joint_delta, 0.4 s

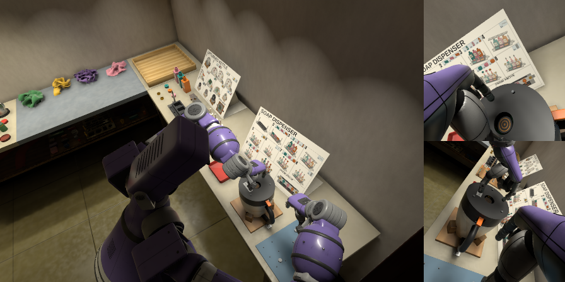R joints 124 65 -90 96 123 -73 -51, 482 -232 261, 0 0 -100, 17 98 0, 51, tips 15 3 126, 14 93 127, 7 43 74, -10 40 66. L joints 125 16 -93 113 63 -99 109, 471 -24 228, 0 -1 -100, -97 -26 0, 45, tips 15 -6 124, 15 -88 125, 7 -44 74, -10 -40 66. Torso joints 436. Base. Camera 105 -502 1151, 26 63 -74, 87 -48 -11

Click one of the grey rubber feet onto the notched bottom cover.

R500500500500500500500521t500485497i501512497r500500499 L500500500500500500500501t500501500i500500500m500500500r500500499
